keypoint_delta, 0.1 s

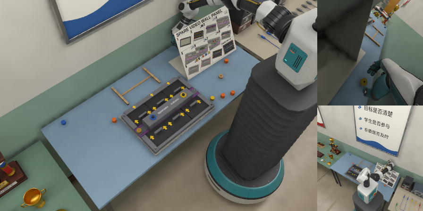R 123 1318 1404, 0 100 2, -75 2 -66, 42, tips 14 18 124, 24 75 125, 6 75 125, -10 40 66, -22 39 60. Base. Camera 1367, -1 82 57, 100 1 0

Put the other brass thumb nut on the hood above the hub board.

R500508501503500502497500496t500499500i501501500m500500500r500500500l500500500 B500500500
